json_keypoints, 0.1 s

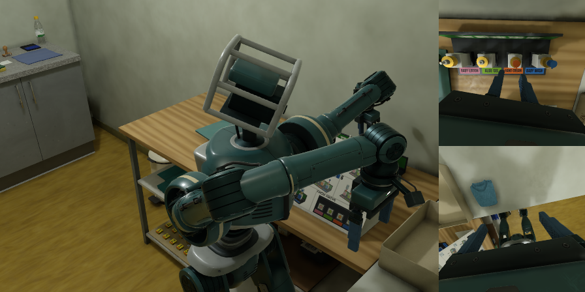R 416 -49 445, 0 0 -100, 0 -100 0, 110. L -44 772 172, 3 18 -98, 98 -22 -1, 32. Base. Camera 737 -750 1073, -64 58 -50, 69 72 -4
{"right": {"points": [416.2, -49.5, 564.6, 415.9, 15.5, 444.6, 415.8, -114.5, 444.6]}, "left": {"points": [-48.0, 750.8, 290.5, -19.1, 766.3, 172.2, -69.9, 777.7, 172.7]}, "base": [0.0, 0.0, 0.000]}

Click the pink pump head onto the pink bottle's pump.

{"right": {"points": [413.5, -49.5, 565.6, 413.5, 15.5, 445.6, 413.5, -114.5, 445.7]}, "left": {"points": [-49.9, 750.8, 290.4, -20.8, 766.3, 172.2, -71.5, 777.6, 172.6]}, "base": [-25.4, 0.0, 0.000]}
